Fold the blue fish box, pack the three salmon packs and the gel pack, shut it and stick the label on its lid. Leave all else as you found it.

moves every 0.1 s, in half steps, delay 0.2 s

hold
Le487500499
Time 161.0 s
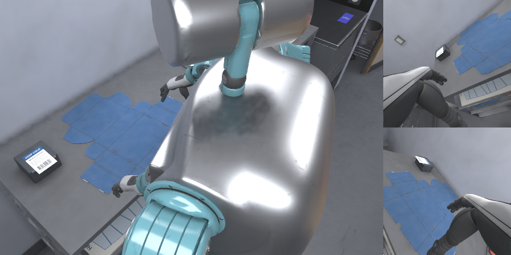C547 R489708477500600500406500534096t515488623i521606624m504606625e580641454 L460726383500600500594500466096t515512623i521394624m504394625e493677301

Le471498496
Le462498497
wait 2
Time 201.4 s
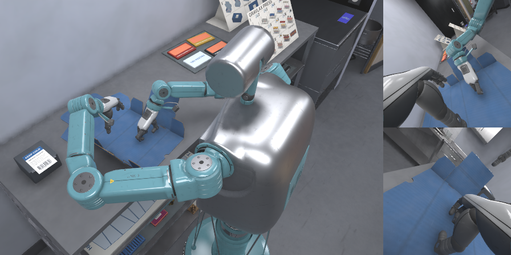C547 R456761480499600500433499426029t516517607i516577607m506543574e538724519 L430716461504599515473515405096t516511623i521394624m504400626e436683364

Rt497498501
Ri498505504
L501506495498502501500t500496501i500509501m500506500
L515508478497506502500t500490501i500514501m500512500
L526510461494510506500t500489501i500514500m500513500
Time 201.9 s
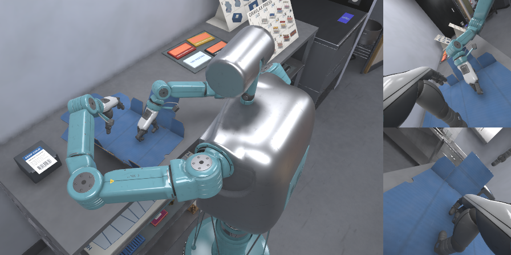C547 R456761480499600500433499426029t516517607i516577608m506543574e538724519 L430716461504599515473515405096t515512623i521394624m504394625e436683364

Ri499506503 L535512449492512507500t500487500i500512500m500513500
L541514443491514508500t500488500i500513500m500513500
L542514441491514508500t500488500i500513500m500512500
Rt497499501 L542514441491514508500t500487500i500512500m500512500e511488452
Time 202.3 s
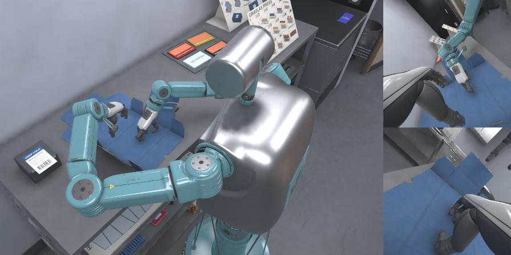C547 R456761480498600500433499426029t516516607i516577608m506543574e538724519 L436717454500599511466511406076t516500624i521411625m504408625e436683357

L543514442491516508500t500488500i500512500m500512500
Ri499507502 L541516443489516509500t500489500i500512500m500512500
L541522443488514507500t500490500i500512500m500512500
L533534450491512505500t500490500i500505500m500511500
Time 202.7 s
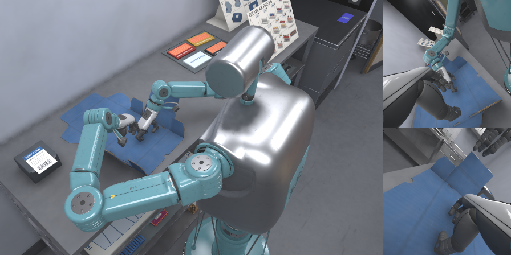C547 R456761480498600500433499426029t516516607i516577608m506543574e538724519 L446720440494600505456502410046t515485624i521426625m504423625e439681347

Rt497499501 L520552463495508503500t500490500i500504500m500505500
L506568475497504502500t500501500i500501500m500499500
L497576488t500494498i500507498m500502499
L495574499t500499500i500501500m500502500
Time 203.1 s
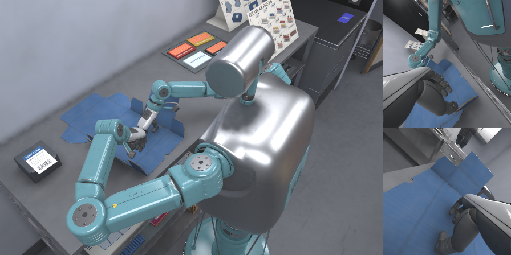C547 R456761480499600500433499426029t516517607i516577607m506543574e538724519 L454725430489599500449495414024t515475625i521436625m504435625e442682339

L496566505t500495499i500502500m500501500
L500554507t501488497i500506498m500503499
Ri499505503 L501544509t499500500i500499500m500501500e498512513
L501530509t500499500i500499500
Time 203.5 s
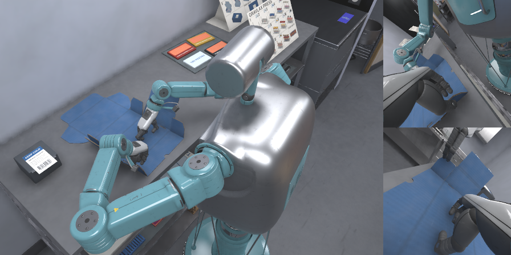C547 R456761480499600500433499426029t516517607i516577607m506543574e538724519 L454742428489599499448493415018t516471624i521439625m504437625e444688338

L498514504t500495499i500502500m500502500
Lt500502501i500498501m500499501
Lt500496500i500502500m500501500
Lt499505502i500496501m500499501
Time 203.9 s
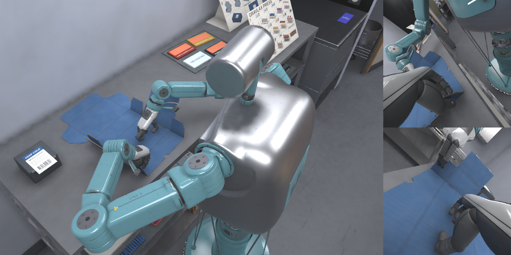C547 R456761480499600500433499426029t516517607i516577607m506543574e538724519 L455748429489599499448493415013t515467623i521440625m504438625e443690340

hold
Lm500499500
hold
Li500499500
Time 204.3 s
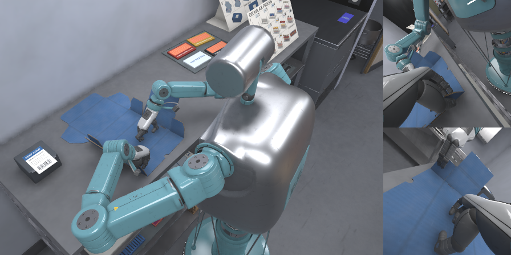C547 R456761480499600500433499426029t516517607i516577607m506543574e538724519 L455748429489599499448493415013t515467624i521439625m504438626e443690339

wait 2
Lt500494500i500505500m500505500
Li500505500
Ri499504503 Lt500494500i500505500m500505500
Lt500494500i500505500m500505500
Lt500495500i500505500m500505500
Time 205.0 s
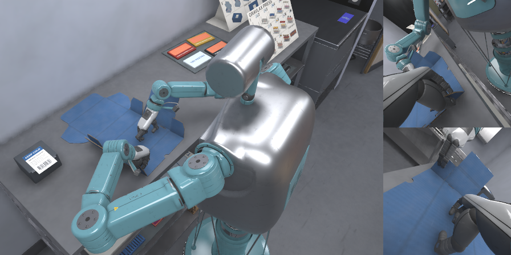C547 R456761480499600500433499426029t516517607i516577607m506543574e538724519 L455748429489599499448493415009t515465625i521441625m504441625e443690339

Lt500494500i500505500m500505500
L495500503t501495498i500502499m500501499
L494498506t501488495i499506497m500503498
L492494510497500499500t502481492i499511495m500506496
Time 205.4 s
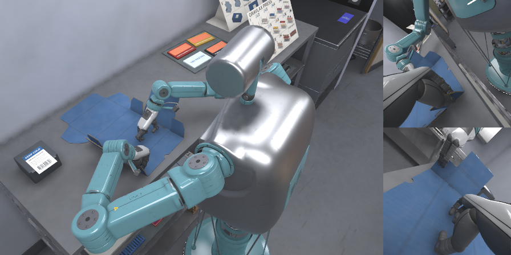C547 R456761480499600500433499426029t516517607i516577608m506543574e538724519 L455748429489599499448493415001t515461626i521445626m504445626e443690339

L487490513496500498500t502480491i499513494m500507496
L481486516495500496500t502481492
L474482520495500496500
L469482523494500494500
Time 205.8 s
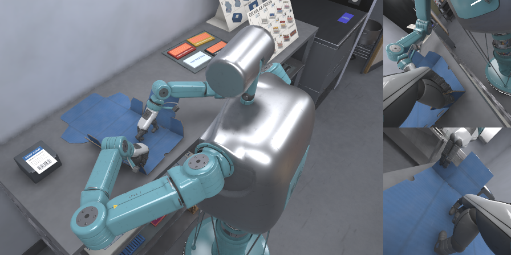C547 R456761480499600500433499426029t516517607i516577608m506543574e538724519 L454747430490599498448493415000t515459624i521446625m504445625e442690341

L467484526494500494500i498512495
L463486528493500495500
L462490529493500495500
Rt498498502i500502503 L459496529493500495500
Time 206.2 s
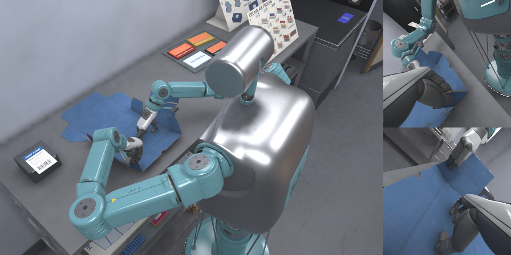C547 R455761480498600500433499426029t515517607i516578608m506543574e538724519 L449744434495600492447491416000t515459624i521447625m503445625e440689347

R506536503501498495500 L461502528493500495500
Ri499501503 L463508524494500494500
L467514522495500496500
Ri500500503 L475514517
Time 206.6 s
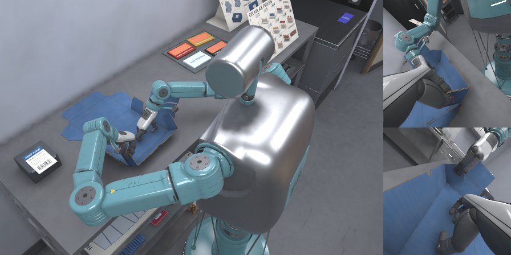C547 R455761480498600500433499426029t514517607i516579608m506543574e538724518 L442742439499599486446488416000t515459624i521447625m503445625e438689356

Ri500500502
L492512502t501481492i500510496m501508496
Ri500499502
L494510501
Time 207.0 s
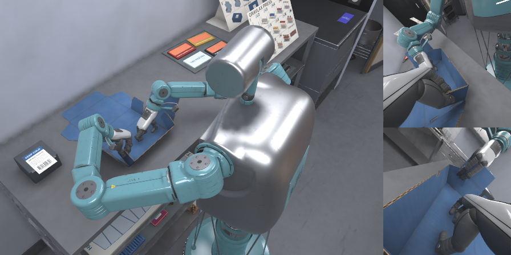C547 R455761480498600500433499426029t514517607i516579608m506543574e538724518 L439743441501599485446488417000t515459624i520447624m503445625e437690361

Rt499497502 Lt500489496i499505498m500504498
Ri500498502 L497510499t500499500i499500500m500501500
L491504501t500501500i499499500m500499500
Ri500498502 L478490506t500501500i500498500m500498500
Rt499498502i500498502 L459472517501500502500t500501500i500498500m500497500e494478517
Ri500498502 L442462527503500505500t500502500i500498500m500497500
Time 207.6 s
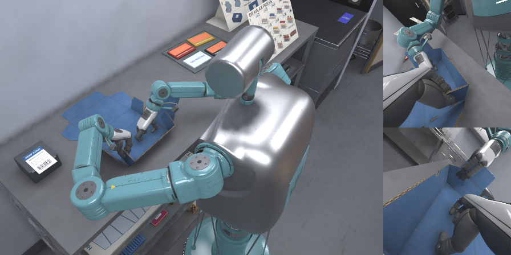C547 R455761479498600500433499426029t514517607i516578608m506543574e538724518 L439743441501599485446488417001t516461625i521446625m504444625e437690361

L428468535508502509500t500509500i500492500m500492500
Ri500497502 L422484546513502513500t499510500i500491501
L418498550517502518500
L416504554519504521500
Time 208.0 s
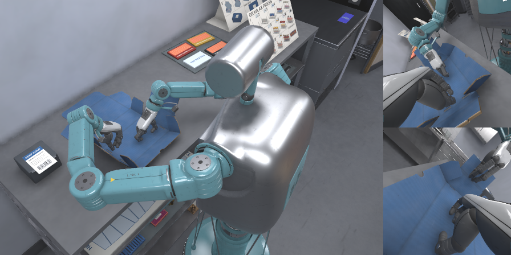C547 R455761479498600500433499426029t514516607i516578608m506543574e538724518 L427736446497599488446488417007t516464625i521443625m504440625e436686367

Ri500497501 L416504554520504523500
L417504556519504521500
Rt500500501i500498500 L428518551516502519500e508504558
Rt502506499i501494499m500500498 L451546543511502515500i500499500e512514548
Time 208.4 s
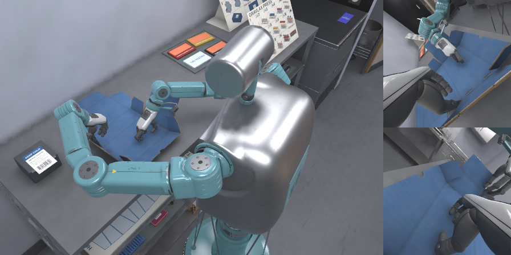C547 R455761479498600500433499426029t514516607i516578608m506543574e538724518 L410735458483599502445492417021t515471625i521436626m504435625e436687377

Rm500500497 L474562531508502509500e513524534
Rt502503500i500496500m500500497 L493562520
Rt502501501i500500501m500500497 L502544511
Rt502499501i500501501m500500497 L500522504
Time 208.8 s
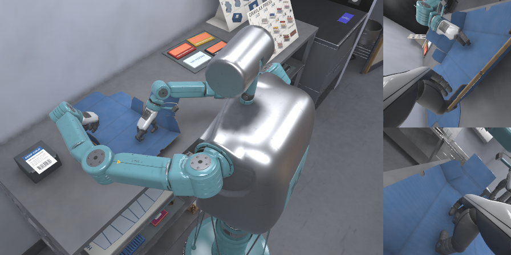C547 R456762480499600501433500426026t514519606i516575606m506543573e538724519 L399741466474596511445494417022t515472625i521435626m504435625e439690389

Rt501499501
Ri499502502
Rt501498501m500500501
Rm500500502 Lt500494500i500506500m500505500
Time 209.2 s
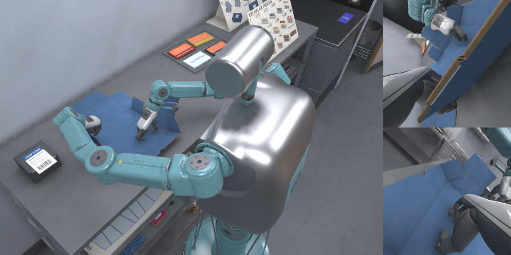C547 R456762480499600501433501426024t515520606i517574606m506543569e538723519 L399748468473596512444494417022t515472625i521435626m504435625e439693390

Rm500500503
Lt500494500i500507500m500505500
Ri499503502 Lt500494500i500507500m500505500
Rm500500501 Lt500495500i500507500m500505500
Rt501498501 Lt500495500i500507500m500505500
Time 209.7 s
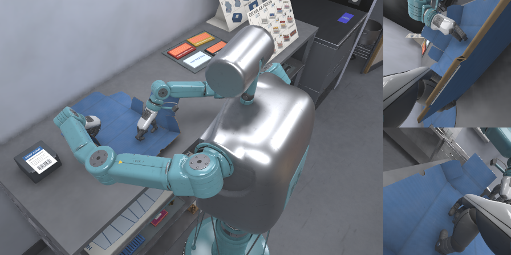C547 R456762480499600501433501426024t515520606i517574606m506543571e537723519 L399748468473596512444494417010t515466625i521441626m504440625e439693390

Rm500500501 Lt500494500i500506499m500505500
Lt500499500i500503499m500505500
Lt501492497i499507497m500502499
Lt502485494i499512496m501503498
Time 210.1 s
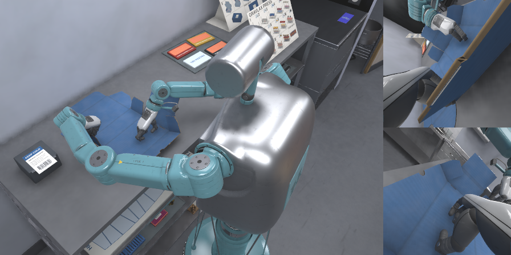C547 R456762480499600501433501426024t515520606i517574606m506543572e537723519 L399748468473596512444494417001t515462626i521446626m504446626e439692390

Lt502478491i498516494m501505497
Lm501505497
L498502501501500502500i499517493m500506497
Rm500500501 L499498503503500505500
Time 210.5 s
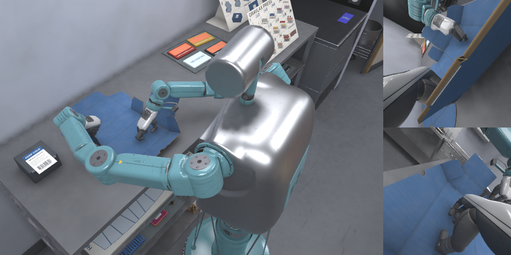C547 R456762480499600501433501426024t515520606i517574606m506543573e537723519 L399748468473596512444494417000t515461624i521447626m504447625e439693390

L504494500506500510500
L509492495508498514500
L514490492510498517500
L518488492513500518500
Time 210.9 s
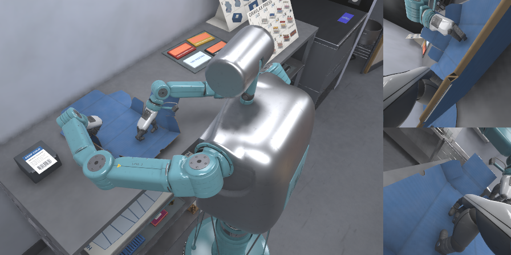C547 R456762480499600501433501426024t515520606i517574606m506543573e537723519 L401747468468594515445494417000t515461624i520448626m504447625e439693386

L522486487513500518500
L526486485510500517500
L529488483509500516500
L530484485509500511500
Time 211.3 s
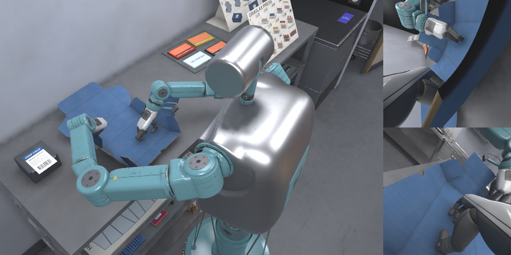C547 R456762480500600501433501425024t515520606i517574606m506543573e537723518 L404745466457588521446494416000t515461624i520448626m504447625e437694373

L531488482505498509500
L529496483503498505500
L529502483502500503500
L530508485500500504500
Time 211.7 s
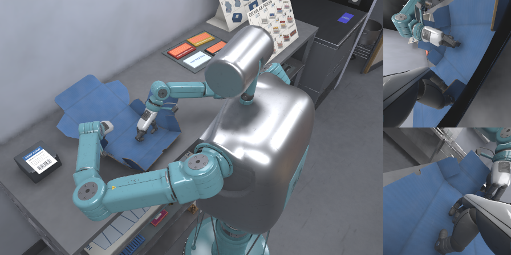C547 R456762479499600501433500425024t516520606i517574606m506543573e537723518 L410743461447581525448493415000t515461624i520448626m504447625e438694362

L530516485500498504500
L529524483500498504500m500503499
L527530482499500503500e507510480
L523536484498500501500t506479492e506510487
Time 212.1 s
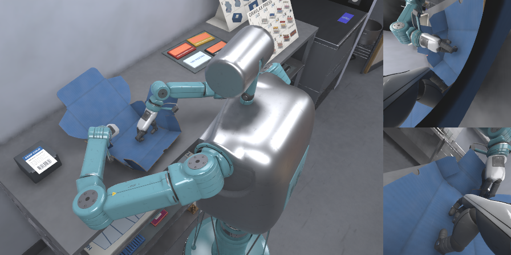C547 R456762479499600501433500425024t516520606i517574606m506543573e537723518 L415743458443578527449493414000t513461624i520448626m504448624e439694357

L518538487t506479492m501504497
L516542488496498498500
L511540491498496501500
hold
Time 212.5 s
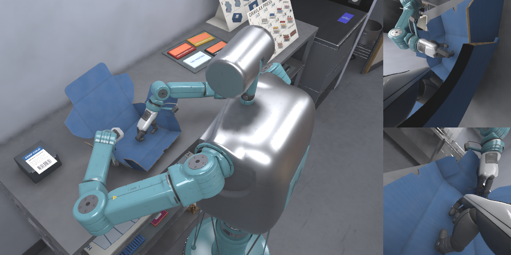C547 R456762479499600501433500425024t516520606i517574606m506543573e537723518 L419744456442576528449492415000t511460624i520448626m504448624e440695353

hold
hold
L500524500
L500514500
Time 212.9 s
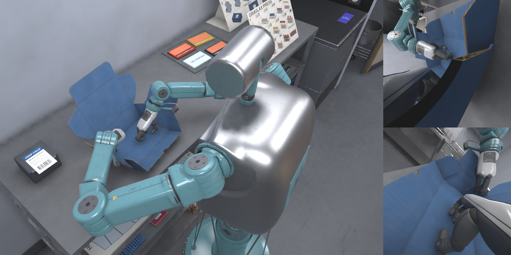C547 R456762479499600501433500425024t516520606i517574606m506543573e537723518 L421745455443577528448492415000t511461624i520447626m505448623e440695352

L498506501501492502500
L500500500500492500500
L502500496498492497500
L503502494497490495500
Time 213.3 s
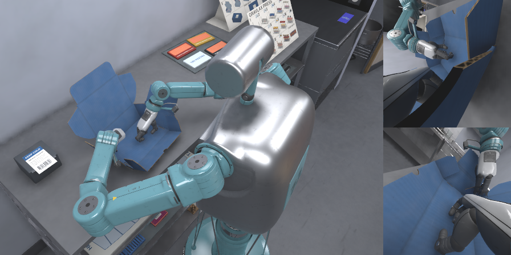C547 R456762479500600501433500425024t516520606i517574606m506543573e537724518 L421745455442577526450491414000t512461624i520447626m505448623e440695352

L506506490497490495500
L507508489495492496500
L509512488496494498500
L511516487496494498500
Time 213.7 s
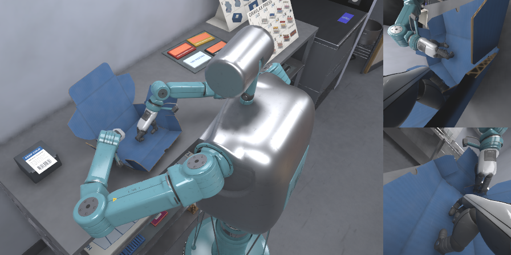C547 R456762479500600501433500425024t517520606i517574606m506543573e537723518 L421745453442579521456492411000t512460624i520448626m505448624e440696352

L511520487497496499500
L512524488499498503500
L511528491501500502500
L508530493501500502500
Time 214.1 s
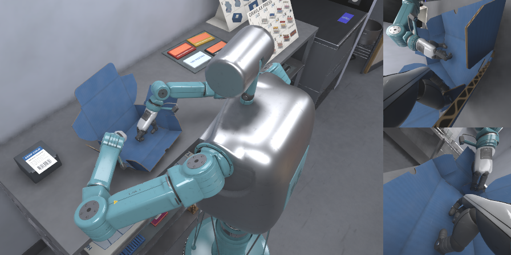C547 R456762479499600501433500426024t517520606i517574606m506543573e537723518 L423746450441578520458492409000t512460624i520448626m505448623e441696350

L503530494
L500532496496498500500
L496528498496498500500
hold
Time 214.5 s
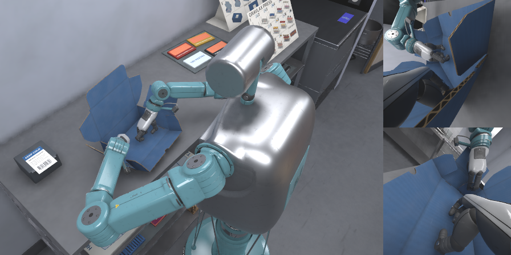C547 R456762479499600501433500426024t517520606i517575606m506543573e537723518 L425748449438576522459493409000t512461624i520448626m505448623e443699347

L493522500496500498500
hold
hold
R503518505500500500500 L494524497495496496500t505476490i499517492m500506498
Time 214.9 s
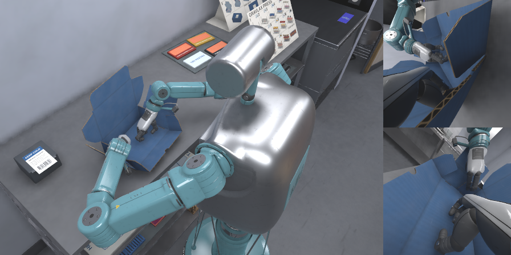C547 R456762479499600501433500426024t517520606i517575606m506543573e537723518 L426748449438575522459493409000t512461624i520448626m505448623e443700347

R500500504 L494528494t505471486i499521490m500507497
R503476501 L496528493496494498500t505470486m500507497
R509450495498498501500 L496526493
R517432478500496504500t500499500m500500501 L497526495
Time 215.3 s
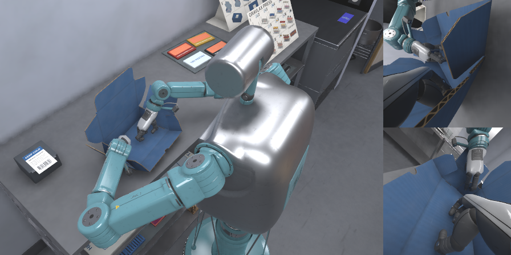C547 R456762479499600502433501426025t516519606i516575607m506543573e538723518 L426749449438576521460493409000t513461624i523449626m504449623e444700347

R528432460503494505500t500499500
R540458435504488507500
R547488414506482510500
R550502403509480511500
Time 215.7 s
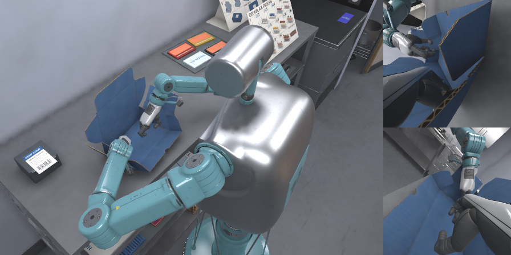C547 R460749475496600502435499424028t516517607i516576608m506543574e538721521 L426750449437575521461493408000t512461624i521449626m504449623e444701346

R552504402510482513500
R560514416511486519500
R564528435514492524500
R543540463513496522500 L495526496494498497500
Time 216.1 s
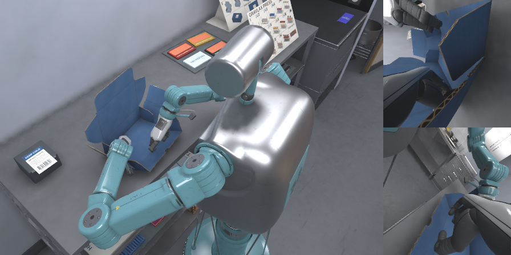C547 R471747455487599508446499416028t516517607i516576608m506543574e538725517 L426750449437575521461493408000t512461624i521449626m504449623e444701346

R514544487508498518500
R490538506508500518500
R478524513510500517500
R472502516507500512500
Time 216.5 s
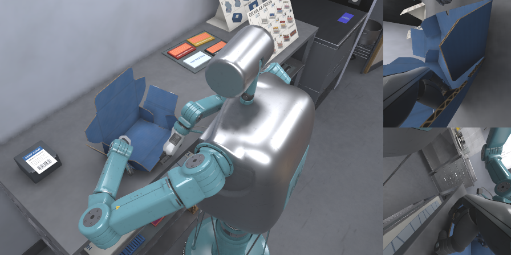C547 R479754446470594516449498414028t516517607i516576608m506543574e545732514 L426750449437575520462493408000t512461624i521449626m504449623e444701347

R470482515504500507500
R469470518
R469466518
R466468520
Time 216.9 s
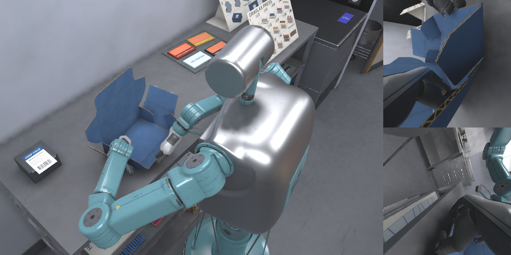C547 R474754449461590521450498414028t516517607i516576608m506543574e546732514 L426750449437575520462493408000t512461624i521449626m504449623e444701347

R463472520i500501500 L496526493497498499500
R458476520t499500500 L496528493501498509500
R458480520 L498528492506498518500
R461484521 L498530492509500523500
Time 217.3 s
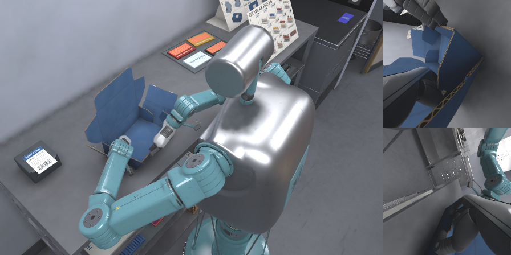C547 R468748453461590521450498414028t516517607i517576608m506543574e541728516 L426750449436574521462493408000t512461624i521449626m504449623e444701346

R466490518 L499530494511500526500
R477494511i498502500 L500530493511498526500
L500530493512498525500
L500528493513500527500
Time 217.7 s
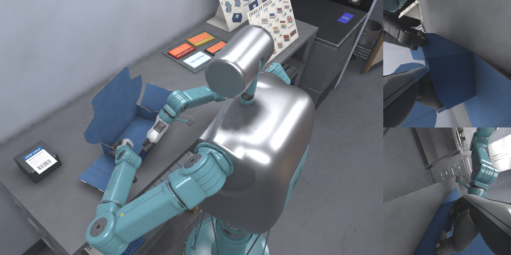C547 R461745456461590521450499413028t516517607i517576607m506543574e537724517 L426750449423558528463496407000t511461624i521449626m504449624e448707343

Ri498503500 L500528493511500526500
Ri498503500 L499526494505498516500
hold
hold
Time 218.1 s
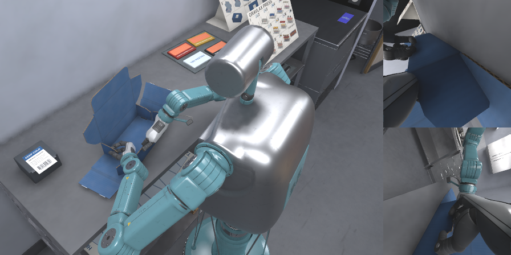C547 R461745456461590521450499413028t516517607i517576607m506543574e537724517 L426750449415542533464499407000t511461624i521449626m504449624e455716340

hold
R495498499498498501500i498503501 L498520497494494494500
R494500494498494501500 L497518499487490482500
R489502485498494497500i498502501 L495514499480492466500
